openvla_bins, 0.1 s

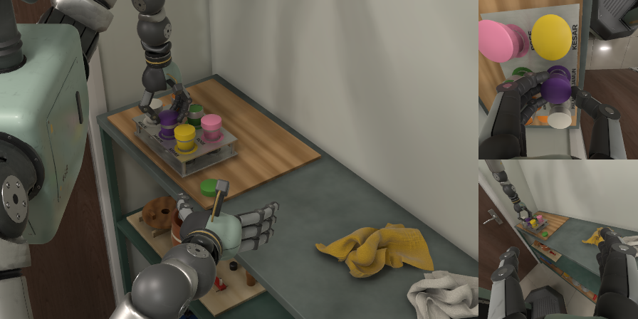R -21 82 1274, 21 -30 93, 96 23 -14, 126, tips 0 -75 145, 23 74 147, 0 74 147, -23 74 147. L -174 -107 1894, 7 80 60, -89 32 -33, 42, tips 0 27 144, 23 -23 145, 0 -33 147, -23 -23 146. Base. Camera 1122, -2 -81 -58

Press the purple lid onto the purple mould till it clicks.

128 128 128 128 128 128 255 128 128 128 128 128 128 128 128 128 128 128 128 128 128 128 128 128 128 56 128 128 128 128 128 128 128 128 128 128 128 128 128 128 128
